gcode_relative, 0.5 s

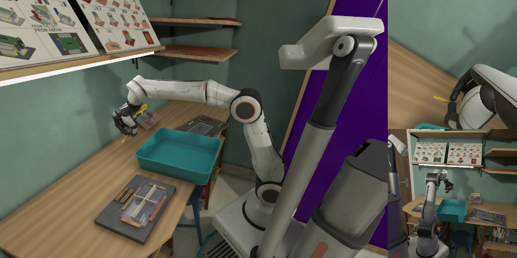R 635 376 162, 0 -12 -99, 93 37 -4, 0, tips 25 54 154, 27 78 157, 10 64 90, -14 61 80, -32 59 72. Base. Camera -177 585 652, 69 -52 -49, -58 -81 4

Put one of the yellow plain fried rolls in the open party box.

G91 G1 X-138.9 Y17.1 Z-15.0 A-6.6 B-3.7 C4.5 S0.0
